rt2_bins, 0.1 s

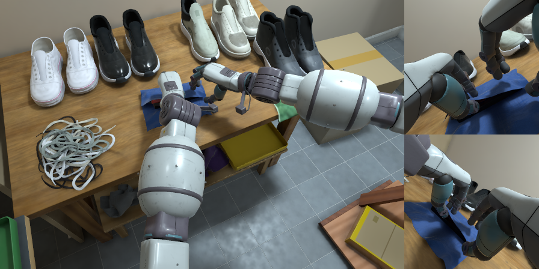R 874 -61 814, 39 27 -88, 82 33 46, 40, tips 21 28 153, 30 88 155, 6 88 154. L 911 36 804, 44 -5 -90, -89 10 -44, 7, tips 22 -42 154, 30 -70 156, 6 -70 156. Base. Camera 310 220 1495, 50 -25 -83, -43 -90 1

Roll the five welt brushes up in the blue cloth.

0 128 128 128 128 128 128 169 128 128 128 128 128 128 128 128 128 129 128 129 129 133 128 253 128 130 128 128 129 128 128 129 128 128 128 128
